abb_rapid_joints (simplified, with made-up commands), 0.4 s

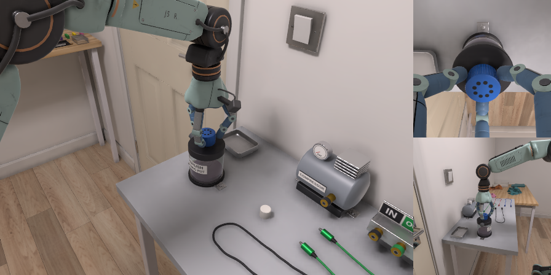R joints -23 20 81 -5 69 -139, 483 201 125, 1 -1 -100, -96 29 -1, 43, tips 0 -29 145, 26 15 146, -25 15 145. Torso joints 166. Base. Camera 227 -345 540, 35 74 -57, 91 -42 0
MoveAbsJ [-23.4,20.0,80.9,-5.1,68.8,-138.5], v10, fine, tool0;
g_MoveTo 43.0;
Set_thumb [0.0,-29.4,145.2];
Set_index [25.9,14.6,146.0];
Set_middle [-25.4,14.7,145.5];
Set_torso [165.7];
Set_base [0.0,0.0,0.0];

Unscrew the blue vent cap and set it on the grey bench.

MoveAbsJ [-23.3,19.9,81.0,-5.1,68.7,-86.7], v10, fine, tool0;
g_MoveTo 48.7;
Set_thumb [0.0,-32.0,146.2];
Set_index [27.9,15.5,146.0];
Set_middle [-27.7,15.9,146.0];
Set_base [-0.1,0.0,0.0];
